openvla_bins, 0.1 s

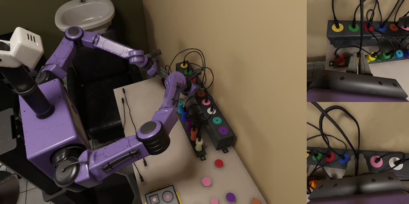R 235 -63 1139, 67 12 73, 52 63 -58, 11. L 74 -149 1261, 77 39 50, 3 77 -64, 10. Base. Camera 1006, -10 -63 -77

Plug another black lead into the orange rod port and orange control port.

128 128 128 128 128 128 1 128 128 128 128 128 128 1 128 128 128
